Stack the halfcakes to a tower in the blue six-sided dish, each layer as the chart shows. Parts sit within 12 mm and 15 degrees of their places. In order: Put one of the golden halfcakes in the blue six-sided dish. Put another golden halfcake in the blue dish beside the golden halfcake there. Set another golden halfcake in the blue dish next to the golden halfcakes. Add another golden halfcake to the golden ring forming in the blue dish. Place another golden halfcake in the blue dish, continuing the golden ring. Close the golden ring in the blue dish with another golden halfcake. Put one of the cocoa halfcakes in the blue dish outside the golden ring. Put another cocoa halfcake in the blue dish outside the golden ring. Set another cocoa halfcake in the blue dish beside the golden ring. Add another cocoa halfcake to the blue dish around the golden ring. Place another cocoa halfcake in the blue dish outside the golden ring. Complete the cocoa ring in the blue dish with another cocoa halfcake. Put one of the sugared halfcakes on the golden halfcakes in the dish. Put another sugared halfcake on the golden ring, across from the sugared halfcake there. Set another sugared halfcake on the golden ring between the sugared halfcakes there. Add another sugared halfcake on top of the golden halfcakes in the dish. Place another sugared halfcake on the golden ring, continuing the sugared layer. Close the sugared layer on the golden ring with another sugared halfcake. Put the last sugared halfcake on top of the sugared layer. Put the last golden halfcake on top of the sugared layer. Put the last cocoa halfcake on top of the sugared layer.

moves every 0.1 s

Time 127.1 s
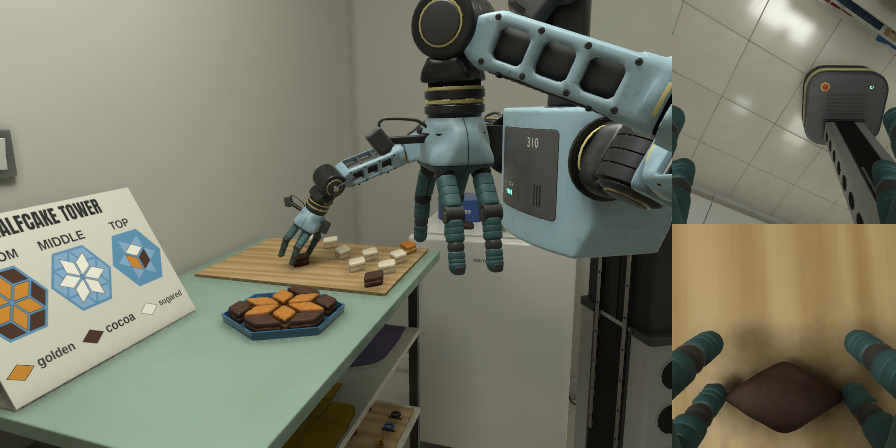C512 R471594604456587520542500591070t519457631i519543631m481545631r481455631e567524609 L531537393500600500488500599112t519566631i519434631m481434631r481566631e592514358

R501491500t500501500i500499500m500497500r500503500
R501483500t500499500i500501500
R501477499t500499500
R501478499m500497500r500503500
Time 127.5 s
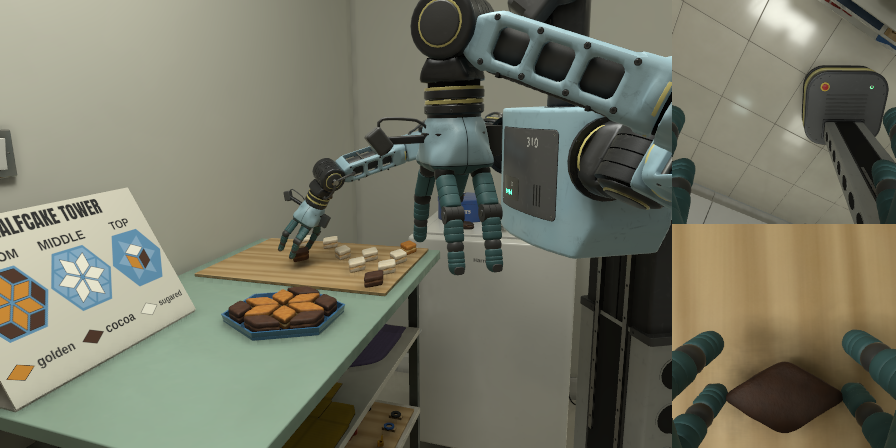C512 R471589604456587520542500591069t519457631i519542631m481545631r481455631e568524609 L531537393500600500488500599112t519566631i519434631m481434631r481566631e592514358

R501485499
Rm500496500r500504500
hold
hold
R500494494500501500500m500495501r500505500
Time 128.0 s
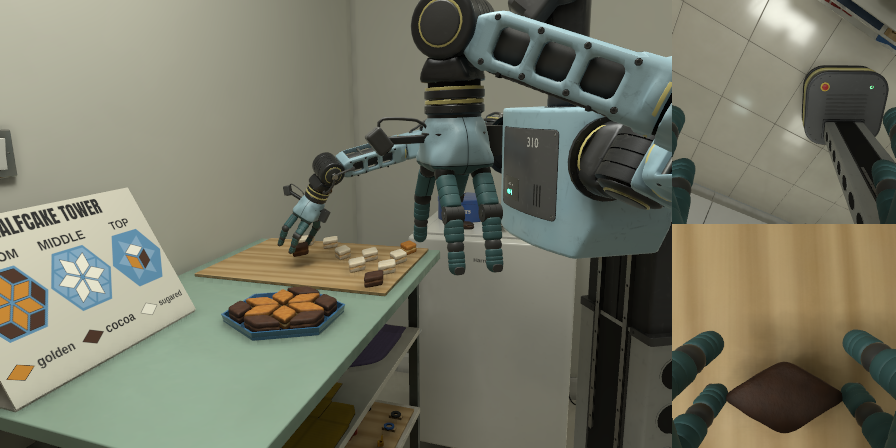C512 R471587604456587520542500591069t519457631i519542631m481545631r481455631e569523609 L531537393500600500488500599112t519566631i519434631m481434631r481566631e592514358

R499489486500503500500
R496486472500506500500
R493487459500509500500m500494500r500505500
R490489445500512500500r500506500e463488484
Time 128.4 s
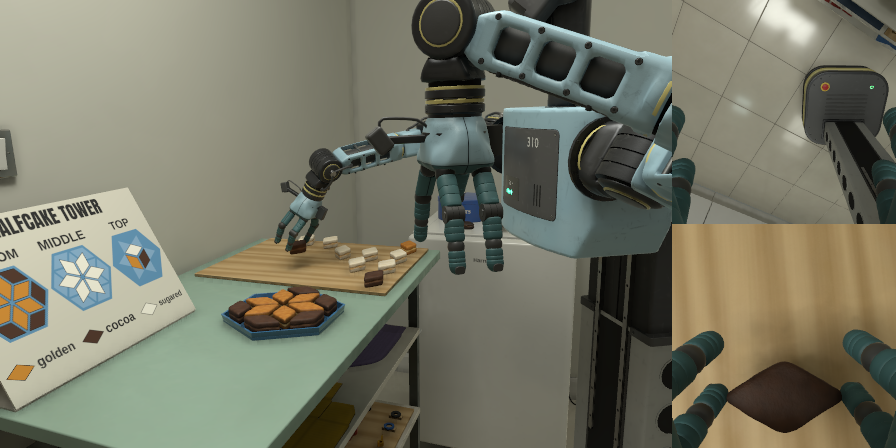C512 R470583597457587523547500588069t519457631i519542631m481544631r481456631e565522608 L531537393500600500488500599112t519566631i519434631m481434631r481566631e592514358

R488492436500513500500e454487477
R487494432500514500500e448486470
R487496430500514500500e447487464
R488497430500515500500m500494500
